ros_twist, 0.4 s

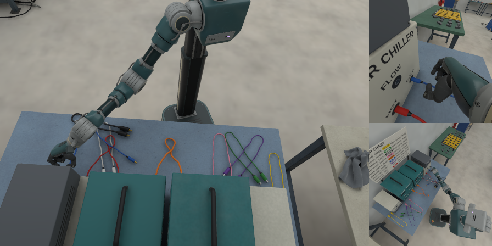R 414 -763 98, 45 -18 -87, -36 -93 0, 15, tips 17 25 106, 17 69 108, 7 43 74, -10 40 66, -21 39 60. Base. Camera 856 -455 1108, -44 21 -87, 31 95 8

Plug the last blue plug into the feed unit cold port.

twist: {linear: {x: -0.141, y: 0.051, z: 0.100}, angular: {x: -0.01, y: 0.00, z: 0.04}}
gripper: {position: 0.016}
thumb: {thumb_x: 0.000, thumb_y: 0.000, thumb_z: 0.000}
index: {index_x: 0.000, index_y: 0.000, index_z: 0.000}
middle: {middle_x: 0.000, middle_y: 0.000, middle_z: 0.000}
ring: {ring_x: 0.000, ring_y: 0.000, ring_z: 0.000}
little: {little_x: 0.000, little_y: 0.000, little_z: 0.000}
cmd_vel: {linear: {x: 0.000, y: 0.000}, angular: {z: 0.000}}
